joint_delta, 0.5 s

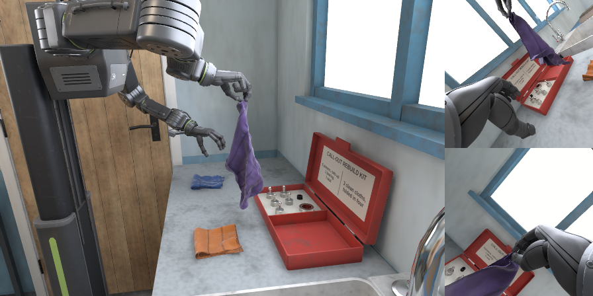R joints 88 44 -107 137 8 -81 100, 482 -77 402, 47 8 -88, 87 13 48, 0, tips 14 38 102, 19 49 104, 5 48 104, -9 36 47, -18 35 43. L joints -9 52 -38 118 -17 -18 55, 400 149 185, 40 -25 -88, -75 47 -47, 60, tips 13 -3 104, 17 -75 105, 3 -76 105, -11 -76 102, -23 -77 91. Torso joints 934. Base. Camera 348 -926 514, 8 96 -28, 99 -9 -5

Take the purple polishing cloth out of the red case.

R638430352493533506629500t501512494i499492497m500493496r500500500l501499501 L520482482481488527492500t500500500i500500500m500500500r500500500l500500500 T502 B500500500
